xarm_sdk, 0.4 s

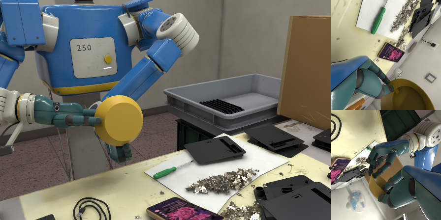R 585 -146 938, 86 50 10, -46 84 -28, 0, tips 15 40 124, 22 51 126, 4 53 125. L 594 -95 876, 83 -21 52, -54 -4 84, 0, tips 16 -39 124, 16 -55 125, 6 -44 70. Base. Camera 1134 -313 1155, -81 48 -33, 51 86 0
right.set_servo_cartesian([585.2, -146.1, 937.7, -70.4, 72.5, -41.1])
right.set_gripper_position(0)
right.move_thumb(15.4, 40.0, 123.9)
right.move_index(21.5, 51.4, 125.7)
right.move_middle(4.2, 53.3, 124.5)
left.set_servo_cartesian([594.2, -95.2, 876.3, 58.3, -8.5, 80.9])
left.set_gripper_position(0)
left.move_thumb(15.5, -39.3, 123.9)
left.move_index(16.2, -54.6, 125.3)
left.move_middle(6.3, -43.6, 70.2)
base.move(0.0, 0.0, 0.0)

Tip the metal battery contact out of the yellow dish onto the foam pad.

right.set_servo_cartesian([583.2, -146.1, 938.0, -67.7, 71.3, -38.5])
right.move_thumb(18.7, 61.0, 114.9)
right.move_index(19.6, 36.0, 118.7)
right.move_middle(4.3, 45.5, 120.0)
left.set_servo_cartesian([594.0, -95.8, 876.0, 57.6, -8.8, 81.0])
left.set_gripper_position(4)
left.move_thumb(15.1, -41.3, 123.7)
left.move_index(16.3, -52.3, 124.9)
left.move_middle(6.3, -43.6, 70.1)
base.move(-0.2, -0.2, 0.0)
